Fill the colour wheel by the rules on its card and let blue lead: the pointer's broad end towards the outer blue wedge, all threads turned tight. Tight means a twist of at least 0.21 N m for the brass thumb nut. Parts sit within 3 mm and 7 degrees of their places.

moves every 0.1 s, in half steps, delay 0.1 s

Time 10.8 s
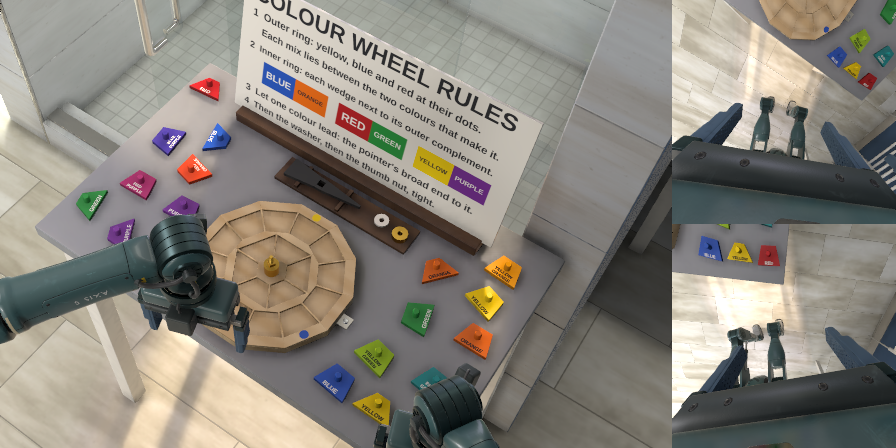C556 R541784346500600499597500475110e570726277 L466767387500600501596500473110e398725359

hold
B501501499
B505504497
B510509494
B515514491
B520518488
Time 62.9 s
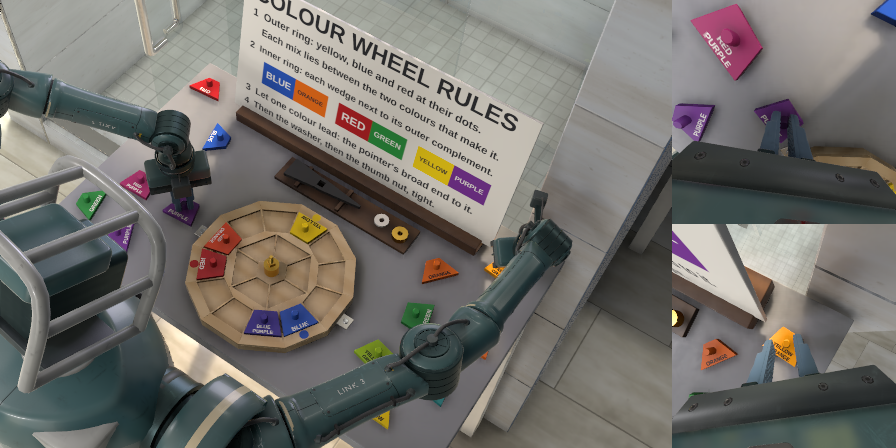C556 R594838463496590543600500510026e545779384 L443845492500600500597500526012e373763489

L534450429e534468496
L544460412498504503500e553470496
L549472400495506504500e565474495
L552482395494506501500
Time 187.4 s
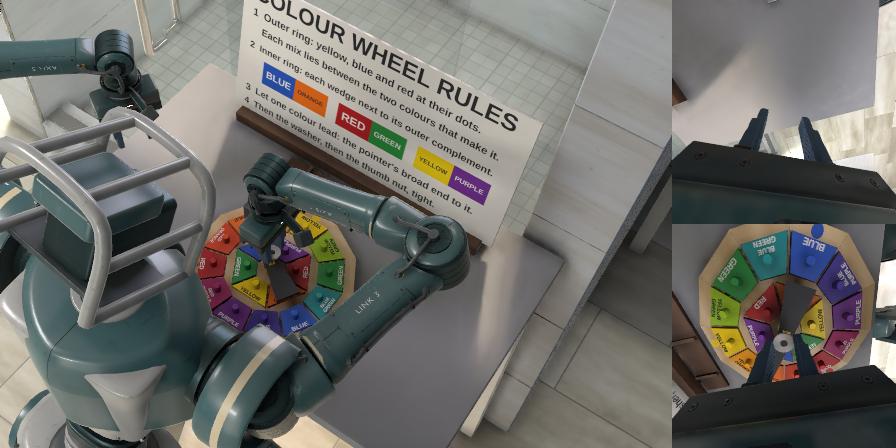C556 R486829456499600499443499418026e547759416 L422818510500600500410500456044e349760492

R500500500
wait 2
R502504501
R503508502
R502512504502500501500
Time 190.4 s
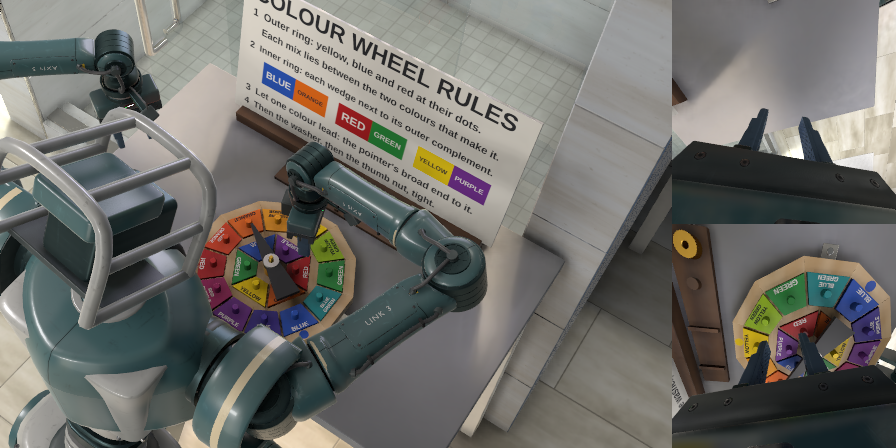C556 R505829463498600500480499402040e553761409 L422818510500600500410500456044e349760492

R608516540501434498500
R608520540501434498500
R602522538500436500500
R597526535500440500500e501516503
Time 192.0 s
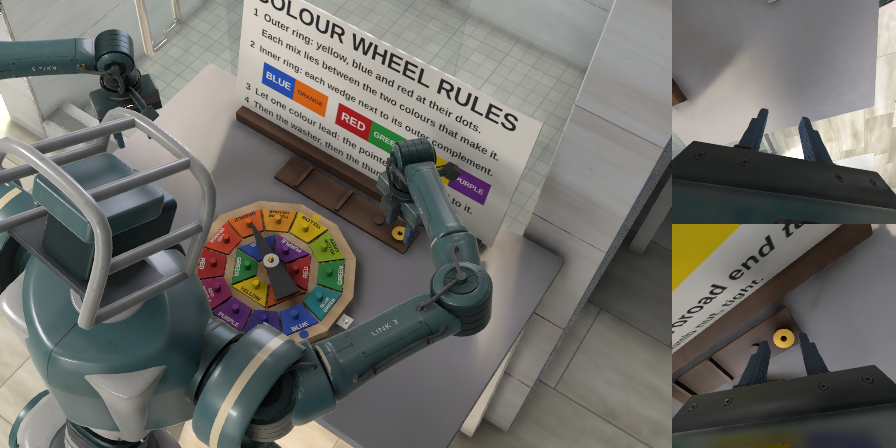C556 R544843478499600500558500419040e557772405 L422818510500600500410500456044e349760492

R499520502
R500510500
hold
hold
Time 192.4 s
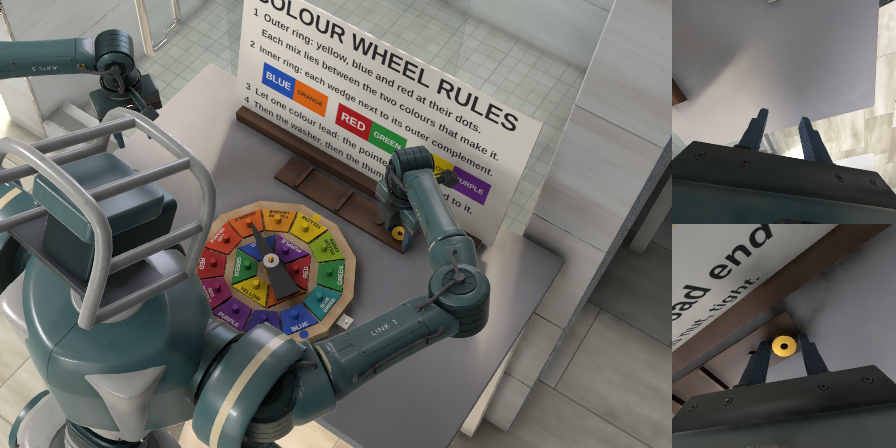C556 R544847478499600500558501419040e556775406 L422818510500600500410500456044e349760492

R500500500500500500479
hold
hold
hold
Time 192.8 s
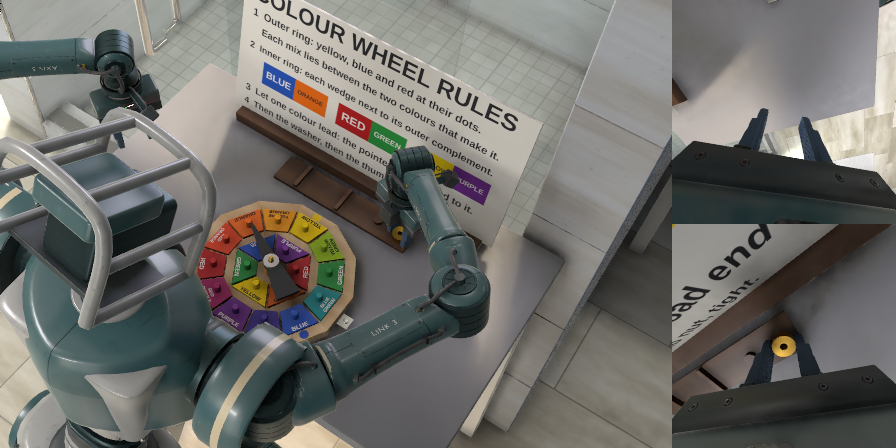C556 R544847478499600500558500419029e556775406 L422818510500600500410500456044e349760492

hold
hold
R492482497500496500500
R481464492500488500500
R453454484500474500500
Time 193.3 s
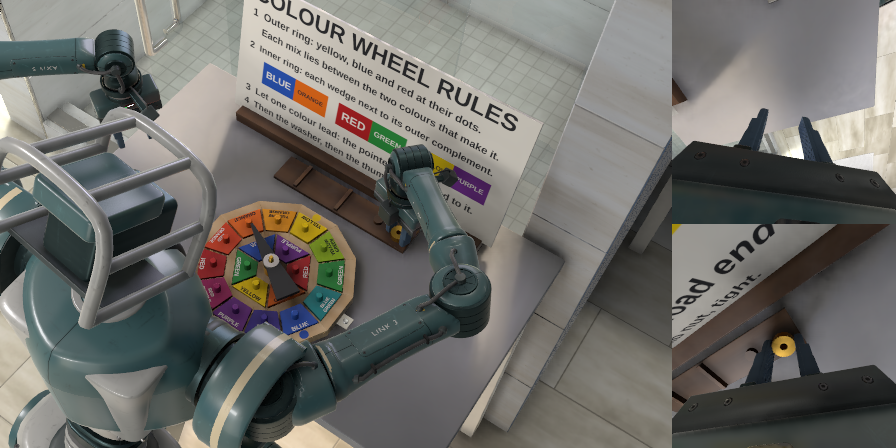C556 R543844477499600500560501420029e557774406 L422818510500600500410500456044e349760492

R427458473500458500500
R408462466500446500500
R400464463500442500500
R395468460500440500500
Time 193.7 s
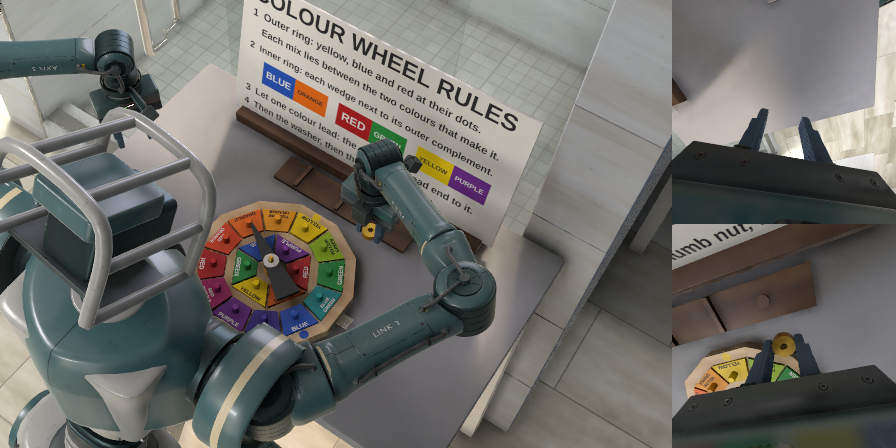C556 R527836471499600500582501443029e557770404 L422818510500600500410500456044e349760492

R395474460500438500500e489480517
R394478461499438502500e484480525
R395480462499440502500e475482534 L500500500
R402486464500444500500
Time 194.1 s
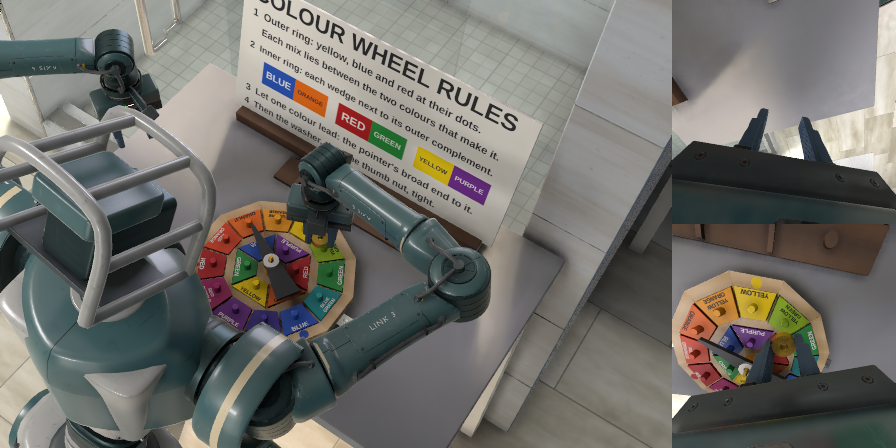C556 R504830463499600500599501486029e555765407 L422818510500600500410500456044e349759492

R412490466500450500500
R431500474499460502500
R453508484499474502500
R477510492500486500500
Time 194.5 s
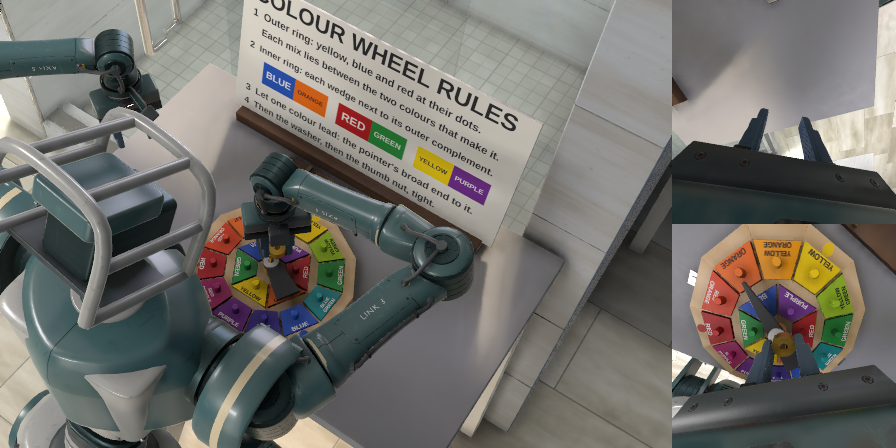C556 R487829457499600500598501520029e550764414 L422818510500600500410500456044e349760492

R492504497500496500500
hold
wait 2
R503504499
R504508498498500499500
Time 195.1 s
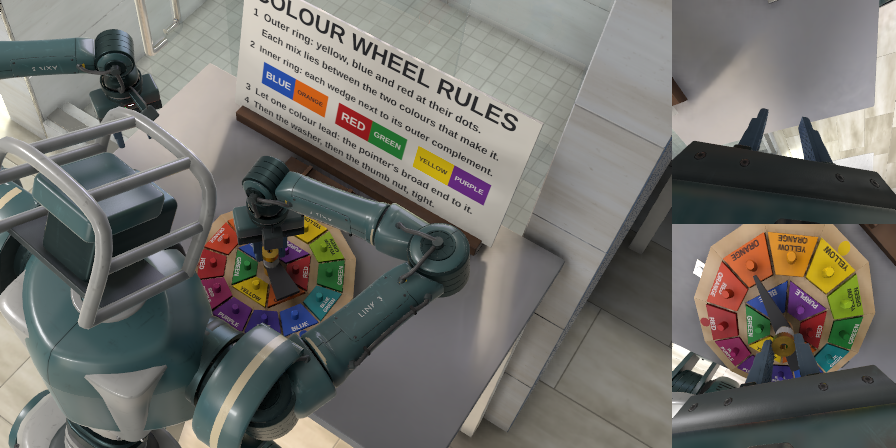C556 R485830456499600500597501523029e548764416 L422818510500600500410500456044e349760492

R504512498
R500512500
R500510500
R500510500
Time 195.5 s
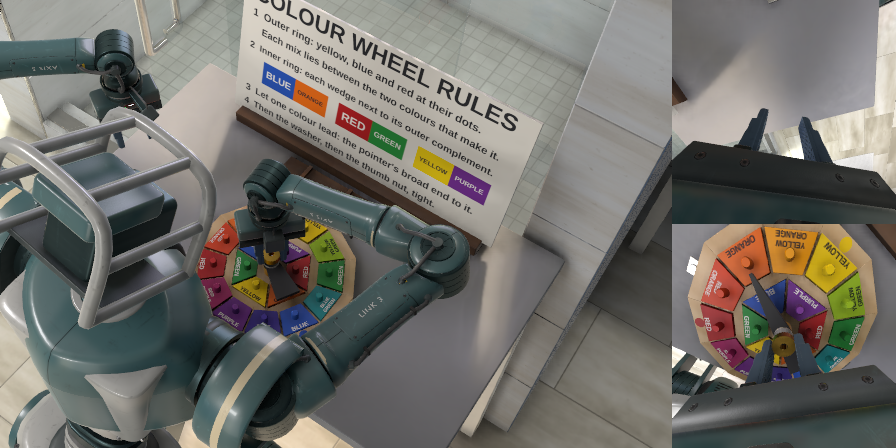C556 R486832456499600499597501523029e549765416 L422818510500600500410500456044e349760492

R500510500
R500510500
R500508500
hold
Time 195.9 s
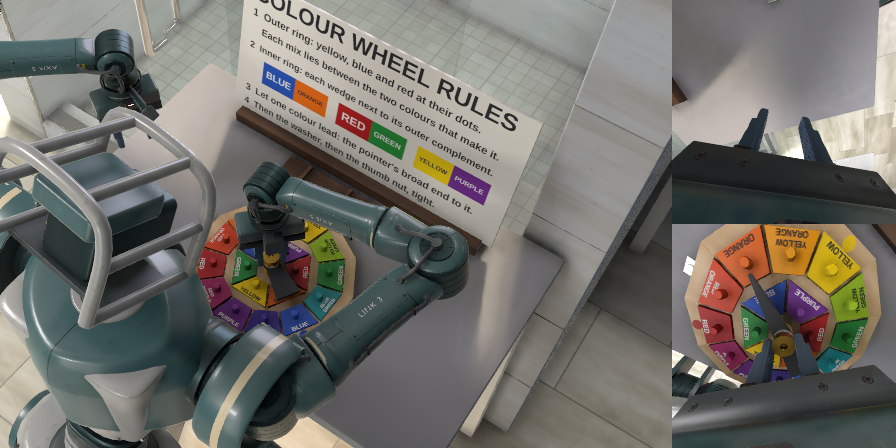C556 R486833456499600499597501523029e549766416 L422818510500600500410500456044e349760492

hold
R500508500500548500500
R498510499502596501500
R498510499502616501500e501494498
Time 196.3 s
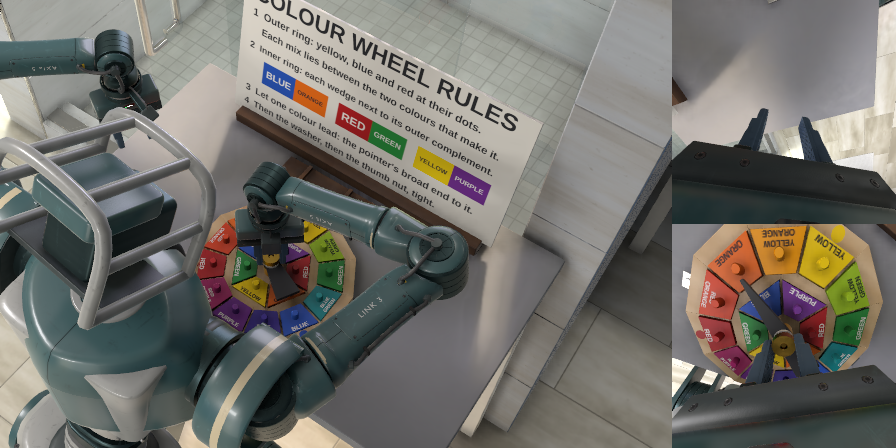C556 R486833456499600499600501501029e548766417 L422818510500600500410500456044e349760492

R497510501501618503500
R497510501501618503500
R497510501501618503500
R499510502501618503500
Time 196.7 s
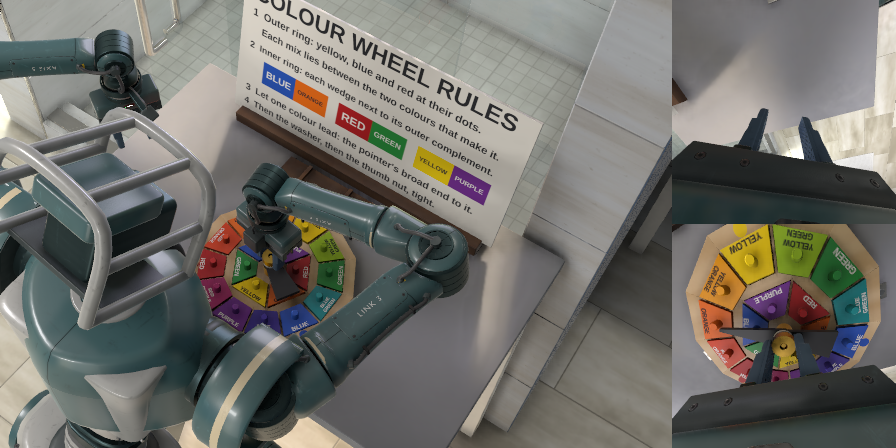C556 R486834456499600501566501425029e548765417 L422818510500600500410500456044e349760492

R499510502502620501500e499496502
R499510502502620501500e495494504
R499510502502618501500e499496502
R499510502502618501500e499500502
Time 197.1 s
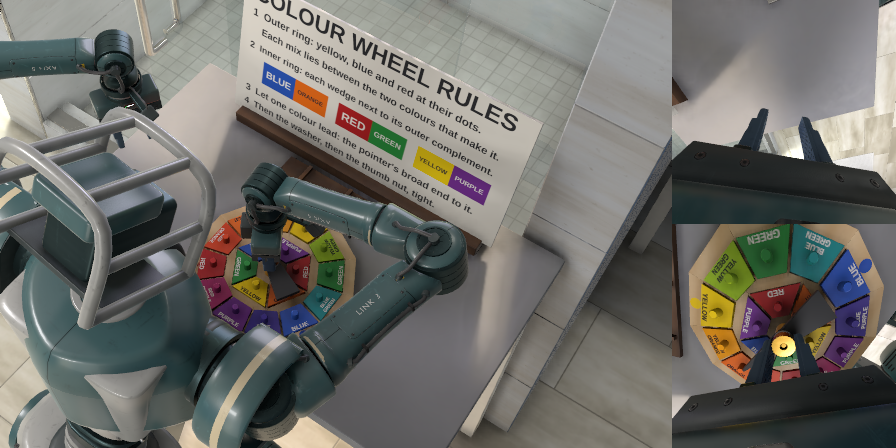C556 R485834456500600500485500401029e548764417 L422818510500600500410500456044e349760492

R499510502503620502500e500500500
R500510500504620501500e500500500
R500510500503618499500e499496502
R500510500500620500500
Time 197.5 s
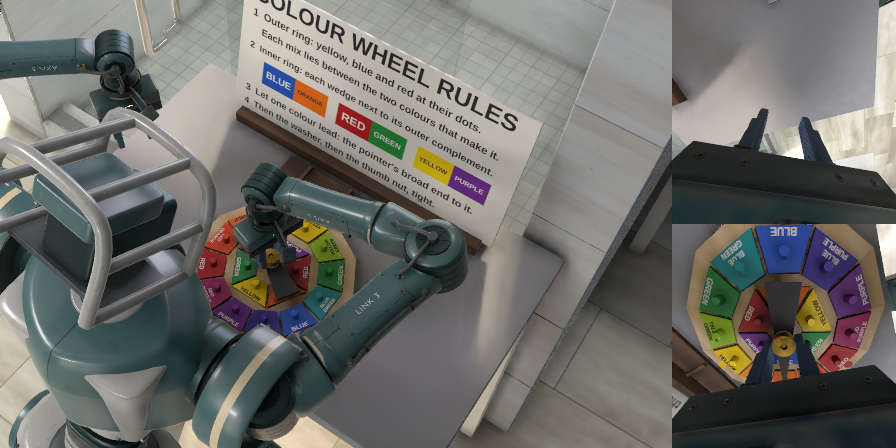C556 R486834456500600501415501447029e547763417 L422818510500600500410500456044e349760492

R500510500502618501500
R500510500502618501500
R500510500500620500500
R500510500500620500500e495494504
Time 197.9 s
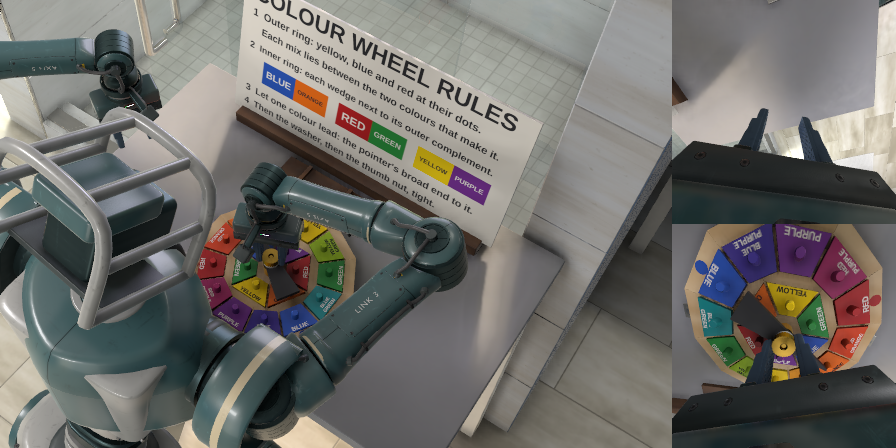C556 R486834456501600500405501530029e547762417 L422818510500600500410500456044e349760492

R500510500502620501500e496492502
R500510500502618501500e496494502
R500510500502620501500e496496502
R498510499502620501500e496496502
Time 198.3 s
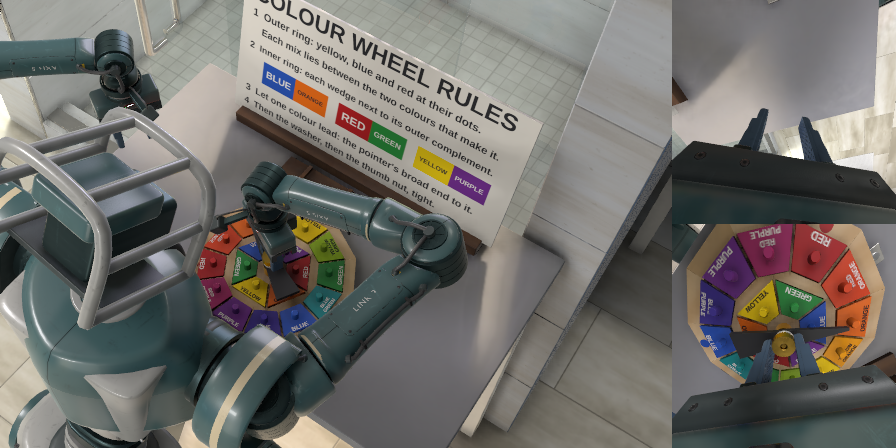C556 R486834456501600499462501592029e546760418 L422818510500600500410500456044e349760492

R498508499502610501500
R498508499499570502500
R500508500499528502500
hold
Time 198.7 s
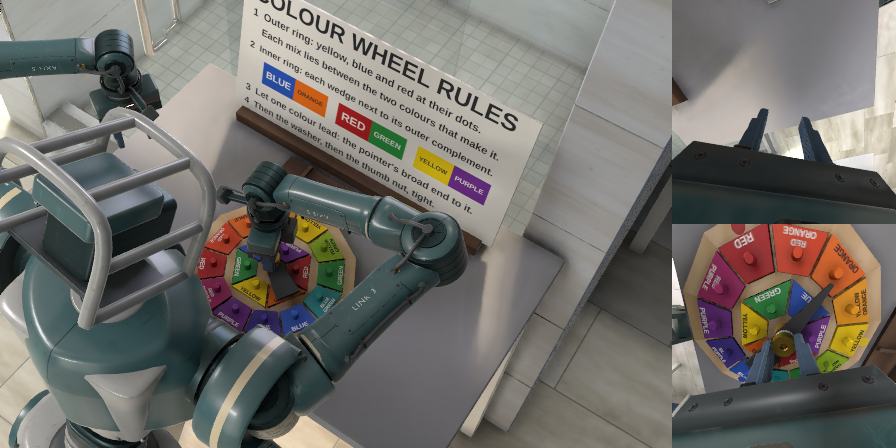C556 R486834456501600499524501597029e546759417 L422818510500600500410500456044e349760492

hold
R500500500500500500500
hold
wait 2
R500504500500452500510
